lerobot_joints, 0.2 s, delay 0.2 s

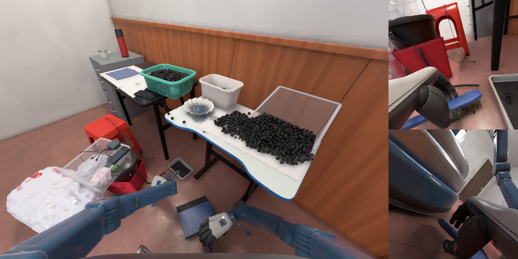R joints 25 23 -74 45 -51 70 42, 395 -85 53, -20 48 -85, -40 75 52, 48, tips 22 31 176, 30 101 178, 6 100 178, -17 101 172, -39 100 155. L joints 37 14 -82 44 -2 -61 149, 767 243 64, 37 -6 -93, -34 -94 -8, 30, tips 21 -37 177, 29 -89 178, 5 -88 178, -18 -87 173, -39 -86 155. Torso joints 37. Head 0 40. Camera 140 0 1160, 76 0 -65, 0 -100 0
{"right_j1.pos": 25.2, "right_j2.pos": 23.2, "right_j3.pos": -74.0, "right_j4.pos": 45.4, "right_j5.pos": -50.9, "right_j6.pos": 70.1, "right_j7.pos": 42.2, "right_grip.pos": 35, "right_thumb_x.pos": 22.0, "right_thumb_y.pos": 31.3, "right_thumb_z.pos": 176.1, "right_index_x.pos": 30.1, "right_index_y.pos": 101.1, "right_index_z.pos": 177.7, "right_middle_x.pos": 5.9, "right_middle_y.pos": 99.6, "right_middle_z.pos": 177.9, "right_ring_x.pos": -17.4, "right_ring_y.pos": 100.5, "right_ring_z.pos": 172.4, "right_little_x.pos": -38.7, "right_little_y.pos": 99.6, "right_little_z.pos": 155.1, "left_j1.pos": 36.8, "left_j2.pos": 14.1, "left_j3.pos": -82.3, "left_j4.pos": 44.3, "left_j5.pos": -1.8, "left_j6.pos": -61.3, "left_j7.pos": 149.1, "left_grip.pos": 22, "left_thumb_x.pos": 21.0, "left_thumb_y.pos": -37.2, "left_thumb_z.pos": 176.6, "left_index_x.pos": 29.0, "left_index_y.pos": -88.6, "left_index_z.pos": 178.1, "left_middle_x.pos": 5.4, "left_middle_y.pos": -88.0, "left_middle_z.pos": 178.1, "left_ring_x.pos": -17.9, "left_ring_y.pos": -86.9, "left_ring_z.pos": 172.6, "left_little_x.pos": -39.1, "left_little_y.pos": -85.8, "left_little_z.pos": 155.4, "t1.pos": 36.7, "pan.pos": 0.0, "tilt.pos": 40.1}

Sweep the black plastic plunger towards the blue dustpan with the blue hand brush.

{"right_j1.pos": 24.2, "right_j2.pos": 30.1, "right_j3.pos": -72.0, "right_j4.pos": 55.6, "right_j5.pos": -48.3, "right_j6.pos": 68.3, "right_j7.pos": 46.9, "right_grip.pos": 58, "right_thumb_x.pos": 21.5, "right_thumb_y.pos": 15.5, "right_thumb_z.pos": 176.5, "right_index_x.pos": 30.2, "right_index_y.pos": 116.2, "right_index_z.pos": 178.0, "right_middle_x.pos": 5.8, "right_middle_y.pos": 116.5, "right_middle_z.pos": 177.9, "right_ring_x.pos": -17.5, "right_ring_y.pos": 117.2, "right_ring_z.pos": 172.4, "right_little_x.pos": -39.0, "right_little_y.pos": 120.4, "right_little_z.pos": 155.2, "left_j1.pos": 36.7, "left_j2.pos": 15.9, "left_j3.pos": -87.3, "left_j4.pos": 51.2, "left_j5.pos": -4.7, "left_j6.pos": -59.1, "left_j7.pos": 147.2, "left_grip.pos": 11, "left_thumb_x.pos": 19.6, "left_thumb_y.pos": -71.2, "left_thumb_z.pos": 165.6, "left_index_x.pos": 28.5, "left_index_y.pos": -68.7, "left_index_z.pos": 171.2, "left_middle_x.pos": 6.0, "left_middle_y.pos": -80.2, "left_middle_z.pos": 175.1, "left_ring_x.pos": -17.3, "left_ring_y.pos": -82.5, "left_ring_z.pos": 171.4, "left_little_x.pos": -39.2, "left_little_y.pos": -84.4, "left_little_z.pos": 155.0, "t1.pos": 36.5, "pan.pos": 0.0, "tilt.pos": 40.1}
